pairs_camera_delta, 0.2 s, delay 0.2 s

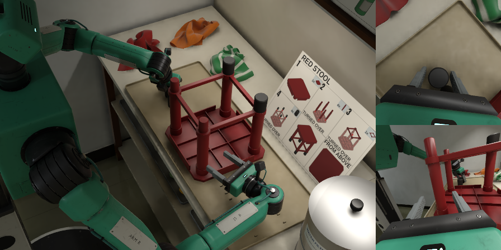R 97 117 1619, -72 -50 48, 69 -53 49, 71. L -68 -137 1989, 16 36 92, 92 29 -27, 61. Base. Camera 1378, 0 -69 -73

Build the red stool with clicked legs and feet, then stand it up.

R: position x=+0 y=+0 z=+0 | L: position x=+0 y=+0 z=+0 rotation rx=+0.0 ry=+0.1 rz=+0.0 grip=-41 | base forward=+0 left=+0 turn_left=+0.0
